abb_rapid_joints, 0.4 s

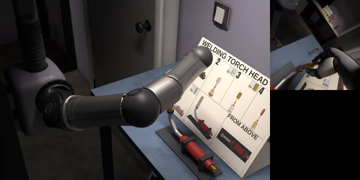R joints 144 57 41 99 150 74 106, 431 -176 175, 0 -1 -100, -11 99 -1, 11, tips 13 22 105, 13 56 105, 5 36 63, -8 34 55. Torso joints 765. Base. Camera -160 -968 894, 40 71 -58, 87 -50 -1
MoveAbsJ [143.9,57.5,40.9,98.9,150.4,74.1,106.2], vmax, fine, tool0;
g_MoveTo 11.5;
Set_thumb [12.9,22.2,104.8];
Set_index [12.7,56.2,105.3];
Set_middle [5.4,36.4,62.8];
Set_ring [-8.4,34.1,55.1];
Set_torso [765.0];
Set_base [0.0,0.0,0.0];

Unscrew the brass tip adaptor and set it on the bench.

MoveAbsJ [146.6,60.4,39.8,102.5,147.5,69.3,114.2], vmax, fine, tool0;
g_MoveTo 11.7;
Set_thumb [13.0,22.0,104.8];
Set_index [12.6,56.0,105.3];
Set_middle [4.5,37.2,62.7];
Set_ring [-8.3,34.0,55.2];
Set_base [-0.1,0.1,0.0];
